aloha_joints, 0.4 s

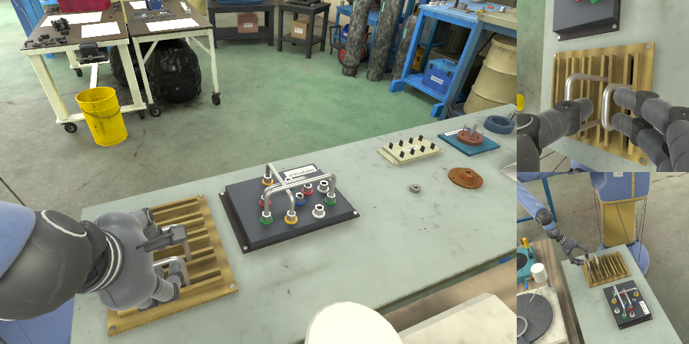R joints 114 77 -125 115 -47 21 -142, 665 -381 154, 17 57 -80, 13 -82 -55, 20, tips 0 -22 176, 15 21 178, -15 21 178. Torso joints 623. Camera 759 -699 562, 15 76 -63, 98 -20 -1
[1.996, 1.338, -2.175, 2.013, -0.824, 0.359, -2.475, 0.13, 0.000, -0.022, 0.176, 0.015, 0.021, 0.178, -0.015, 0.021, 0.178, 0.623]

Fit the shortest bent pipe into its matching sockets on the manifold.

[1.948, 1.355, -2.141, 2.018, -0.820, 0.363, -2.482, 0.13, 0.000, -0.021, 0.176, 0.015, 0.021, 0.178, -0.015, 0.020, 0.178, 0.622]
